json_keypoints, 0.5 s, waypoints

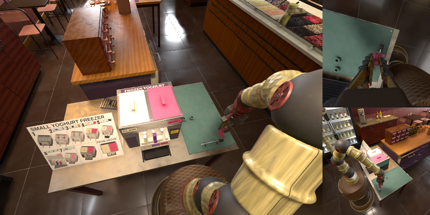R 329 -260 161, 0 -1 -100, -96 -29 0, 16. Base. Camera 46 173 884, 57 -12 -81, -21 -98 0
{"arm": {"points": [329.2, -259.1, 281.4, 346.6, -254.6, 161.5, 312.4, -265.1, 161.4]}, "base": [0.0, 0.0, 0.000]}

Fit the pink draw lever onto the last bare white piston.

{"arm": {"points": [317.4, -156.2, 329.9, 323.5, -147.9, 209.9, 311.0, -163.5, 209.8]}, "base": [-0.1, -0.2, 0.000]}
